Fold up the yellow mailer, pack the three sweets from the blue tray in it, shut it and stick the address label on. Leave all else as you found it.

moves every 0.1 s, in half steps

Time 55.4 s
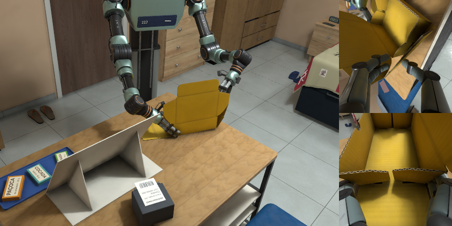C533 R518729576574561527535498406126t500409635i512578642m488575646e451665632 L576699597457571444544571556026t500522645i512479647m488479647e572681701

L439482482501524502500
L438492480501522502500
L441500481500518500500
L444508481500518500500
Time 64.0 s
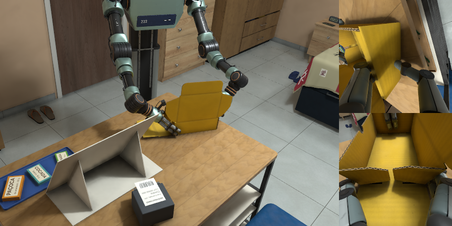C533 R518727577575561527535498406126t500409636i512578643m488574645e451663631 L570728597448578466579559516004t500505639i512484645m488484646e568674688

L498552505
hold
hold
L498534504500502512500
L496522505
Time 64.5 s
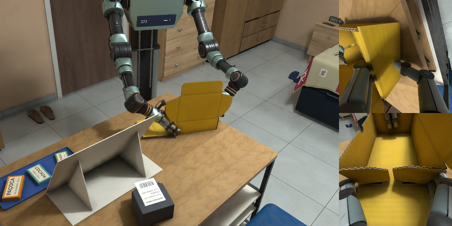C533 R518727577575561527535499406126t500409636i512578643m488573646e451663631 L570728597448578466579559516004t500505639i512484645m488484646e568674688

L498526504498504513500
L498532504498504513500
L496540505
L496546505
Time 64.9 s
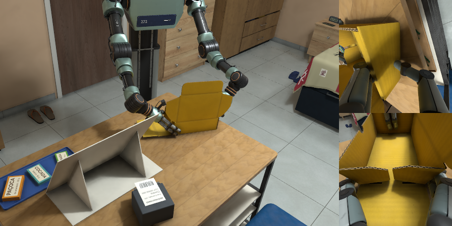C533 R518727577575561527535498406126t500409635i512577643m488573646e451663631 L570728597448578466579559515004t500505639i512483645m488484646e568674688

L496546505
hold
L496546505
hold
L496544505
L496532505
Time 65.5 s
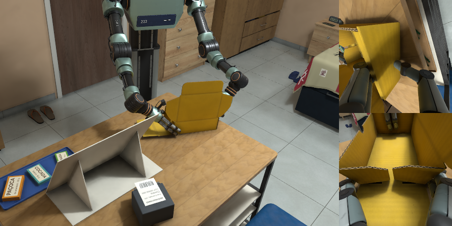C533 R518727577575561527535498406126t500409636i512577643m488573646e451663631 L570728597448578466579560515004t500505639i512483645m488484646e568674688

L497522506500502509500
hold
L498530505
L498536505
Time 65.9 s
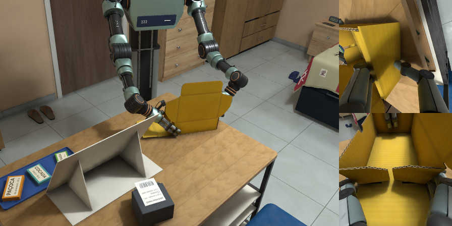C533 R518727577575561527535498406126t500408635i512577644m488573646e451664631 L570728597448579466579559516004t500505639i512484645m488484646e568675688

L497542506
L497548506
L497552506
L497552506
